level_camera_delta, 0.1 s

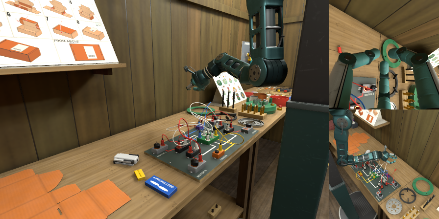R 150 152 1010, -25 47 84, 83 -34 44, 18, tips 0 -17 153, 15 9 152, -15 9 152. Base. Camera 396, -1 27 96, 100 3 0

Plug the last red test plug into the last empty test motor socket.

R487512505482515520500t500499500i500500500m500500500
